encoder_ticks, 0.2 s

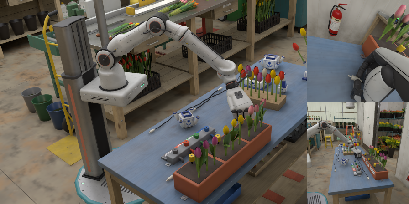R joints -7 53 77 -68 42 97, 831 0 -4, 13 5 -99, 60 -80 4, 0, tips 25 52 153, 27 79 155, 9 61 103, -14 57 92, -31 56 82. Torso joints 517. Base. Camera 1178 -1551 997, -43 77 -47, 89 44 -11
1966,2657,2927,1269,2522,3149,0,25,52,153,27,79,155,9,61,103,-14,57,92,-31,56,82,517,0,0,2048

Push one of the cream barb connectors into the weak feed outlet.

1966,2656,2928,1268,2522,3150,0,28,76,140,31,56,141,9,61,98,-14,57,88,-29,57,79,517,0,0,2048
